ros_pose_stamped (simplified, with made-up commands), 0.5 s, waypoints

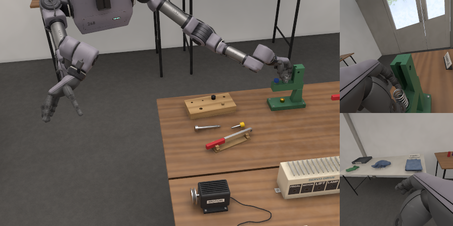R 722 -307 497, 69 -13 -71, -27 -96 -9, 96, tips 15 -12 123, 26 105 124, 5 106 125, -16 106 122, -40 102 103. L 444 809 184, 21 25 -94, 41 -90 -15, 14, tips 14 -26 124, 22 -65 126, 5 -45 63, -12 -43 56, -28 -40 51. Base. Camera 1849 -327 1330, -74 26 -62, 36 93 -4
right_pose: {position: {x: 0.7221, y: -0.3072, z: 0.4971}, orientation: {x: 0.914, y: -0.144, z: 0.379, w: 0.011}}
right_gripper: {position: 0.0960}
right_thumb: {thumb_x: 0.0150, thumb_y: -0.0121, thumb_z: 0.1231}
right_index: {index_x: 0.0259, index_y: 0.1054, index_z: 0.1244}
right_middle: {middle_x: 0.0050, middle_y: 0.1063, middle_z: 0.1253}
right_ring: {ring_x: -0.0161, ring_y: 0.1062, ring_z: 0.1217}
right_little: {little_x: -0.0397, little_y: 0.1020, little_z: 0.1032}
left_pose: {position: {x: 0.4437, y: 0.8091, z: 0.1837}, orientation: {x: -0.966, y: -0.200, z: -0.130, w: 0.103}}
left_gripper: {position: 0.0144}
left_thumb: {thumb_x: 0.0145, thumb_y: -0.0258, thumb_z: 0.1242}
left_index: {index_x: 0.0221, index_y: -0.0654, index_z: 0.1258}
left_middle: {middle_x: 0.0050, middle_y: -0.0450, middle_z: 0.0629}
left_ring: {ring_x: -0.0118, ring_y: -0.0432, ring_z: 0.0560}
left_little: {little_x: -0.0277, little_y: -0.0402, little_z: 0.0510}
base: {forward: 0.0000, left: 0.0000, turn_left: 0.000}

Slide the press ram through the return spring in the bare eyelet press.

right_pose: {position: {x: 0.7220, y: -0.3074, z: 0.4971}, orientation: {x: 0.914, y: -0.144, z: 0.379, w: 0.011}}
right_thumb: {thumb_x: 0.0150, thumb_y: -0.0120, thumb_z: 0.1231}
right_ring: {ring_x: -0.0161, ring_y: 0.1062, ring_z: 0.1218}
left_pose: {position: {x: 0.4439, y: 0.8089, z: 0.1959}, orientation: {x: -0.966, y: -0.200, z: -0.130, w: 0.103}}
left_gripper: {position: 0.0218}
left_thumb: {thumb_x: 0.0155, thumb_y: -0.0208, thumb_z: 0.1242}
left_index: {index_x: 0.0231, index_y: -0.0714, index_z: 0.1258}
left_middle: {middle_x: 0.0050, middle_y: -0.0436, middle_z: 0.0733}
left_ring: {ring_x: -0.0116, ring_y: -0.0413, ring_z: 0.0639}
left_little: {little_x: -0.0275, little_y: -0.0383, little_z: 0.0581}
base: {forward: 0.0001, left: 0.0001, turn_left: 0.000}
